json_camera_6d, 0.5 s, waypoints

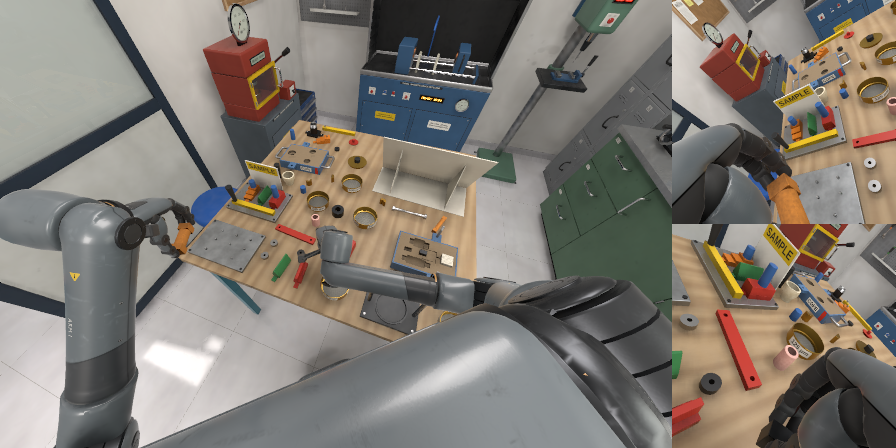R -39 87 756, -1 59 80, -21 -79 58, 12, tips 17 32 123, 25 60 125, 6 61 124, -13 42 57. L -351 24 503, 0 59 81, 9 80 -59, 68, tips 17 -2 124, 27 -87 125, 6 -86 125, -14 -43 56. Base. Head -20 54. Camera 1628, 0 -59 -80
{"right": {"position": [-0.039, 0.087, 0.756], "rotation": [-0.978, 0.158, -0.135, -0.207, -0.788, 0.579], "gripper": 0.012, "thumb": [0.017, 0.032, 0.123], "index": [0.025, 0.060, 0.125], "middle": [0.006, 0.061, 0.124], "ring": [-0.013, 0.042, 0.057]}, "left": {"position": [-0.351, 0.024, 0.503], "rotation": [0.996, -0.072, 0.052, 0.089, 0.804, -0.588], "gripper": 0.068, "thumb": [0.017, -0.002, 0.124], "index": [0.027, -0.087, 0.125], "middle": [0.006, -0.086, 0.125], "ring": [-0.014, -0.043, 0.056]}, "base": [0.000, 0.000, 0.000], "head": [-0.343, 0.934]}

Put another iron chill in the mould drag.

{"right": {"position": [0.152, 0.065, 0.771], "rotation": [-0.986, -0.139, 0.094, 0.168, -0.794, 0.584], "gripper": 0.000, "thumb": [0.018, 0.043, 0.120], "index": [0.024, 0.053, 0.123], "middle": [0.006, 0.057, 0.122], "ring": [-0.013, 0.041, 0.057]}, "left": {"position": [-0.351, 0.025, 0.502], "rotation": [0.996, -0.071, 0.053, 0.089, 0.804, -0.588], "gripper": 0.053, "thumb": [0.017, -0.013, 0.124], "index": [0.029, -0.083, 0.126], "middle": [0.004, -0.080, 0.124], "ring": [-0.013, -0.043, 0.056]}, "base": [0.000, 0.000, 0.000], "head": [-0.344, 0.935]}
